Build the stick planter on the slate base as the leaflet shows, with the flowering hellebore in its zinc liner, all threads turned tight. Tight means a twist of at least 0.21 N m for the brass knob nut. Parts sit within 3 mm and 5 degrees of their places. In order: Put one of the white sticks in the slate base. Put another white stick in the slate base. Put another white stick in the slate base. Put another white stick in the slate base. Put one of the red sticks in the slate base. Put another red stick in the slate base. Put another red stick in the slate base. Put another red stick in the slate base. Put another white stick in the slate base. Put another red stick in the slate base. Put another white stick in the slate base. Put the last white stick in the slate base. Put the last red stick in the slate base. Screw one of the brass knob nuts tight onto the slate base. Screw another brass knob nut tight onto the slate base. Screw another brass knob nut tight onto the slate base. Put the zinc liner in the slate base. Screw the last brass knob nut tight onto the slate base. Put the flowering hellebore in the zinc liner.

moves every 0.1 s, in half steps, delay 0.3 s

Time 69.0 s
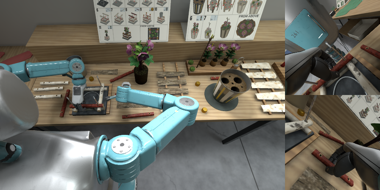C559 R474695368500600504504496600016t515529624i521560625m504561625e541635313 L418681342500600497498503600019t515471625i521437626m505437626e361617339

hold
R498478499 L500476500t500500499i500500499
R494450500 L500446500
R480420502 L500412500e495450503
R467400504498498499500 L498390499499498502500e492436499
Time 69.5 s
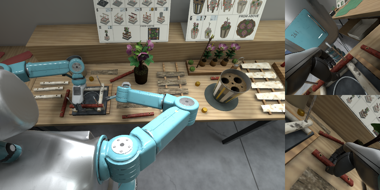C559 R474695367500600504504496600016t515529624i521560625m504561625e541635313 L418680342500600497498503600028t515475625i521431626m505432626e360616339

R456388506 L487386502499484502500e476440496
R453384507 L473400506498468499500e451450490
R451384507500498500500 L456440511498448499500e422470482
R447388505 L446478511498432499500e401486473
R425412508500496500500 L441498512498426499500e389496460
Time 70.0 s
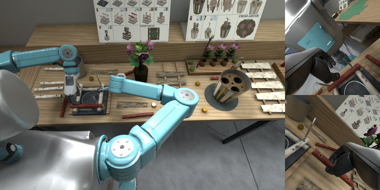C559 R466670368499600504503496600016t515529624i521560625m504561625e535626322 L416655342499600497490503599028t515475624i521432625m505432626e354602338

R401440513 L441502512500424500500e393498453
R385472514500496500500 L441512512500424500500e400504447
R379496514500496500500 L441528512498426499500e406508441
R381510515500496500500 L443562512501428498500
R390516513500496500500e400498521 L446596511501430498500
